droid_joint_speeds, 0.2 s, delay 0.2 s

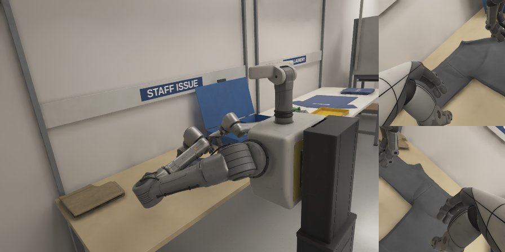R joints 51 54 -53 136 39 -90 72, 571 -147 963, 4 1 -100, 98 17 4, 35, tips 14 25 134, 25 77 135, 7 76 135, -12 77 131. L joints 55 40 -56 131 35 -99 75, 572 65 963, 3 -1 -100, -98 17 -3, 36, tips 14 -25 134, 25 -77 136, 7 -77 135, -12 -77 132. Torso joints 689. Base. Camera -384 811 1549, 74 -61 -29, -66 -75 -11

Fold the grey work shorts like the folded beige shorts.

[0.01, -0.01, -0.01, 0.00, 0.00, -0.01, 0.01, 0.66, 0.000, 0.000, 0.000, 0.000, 0.000, 0.000, 0.000, 0.000, 0.000, 0.000, 0.000, 0.000, -0.01, 0.01, 0.01, 0.01, 0.00, 0.00, 0.00, 0.66, 0.000, 0.000, 0.000, 0.000, 0.000, 0.000, 0.000, 0.000, 0.000, 0.000, 0.000, 0.000, 0.000, 0.008, -0.268, 0.00]
